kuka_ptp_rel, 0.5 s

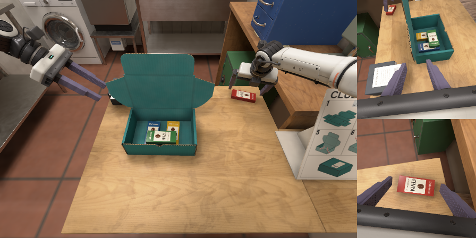R joints 83 28 -103 52 -105 55 -130, 710 -308 54, 42 -13 -90, -30 -95 -1, 128. L joints 89 48 -100 54 142 -81 -94, 565 271 174, -1 -71 -71, -100 2 0, 52. Torso joints 386. Base. Head 0 52. Camera 145 0 548, 62 0 -78, 0 -100 0

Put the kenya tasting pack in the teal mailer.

R: PTP_REL {A1 -3.38, A2 -1.80, A3 -0.21, A4 -3.72, A5 -0.32, A6 -3.26, A7 -0.84}
R: GRIP(128.0)
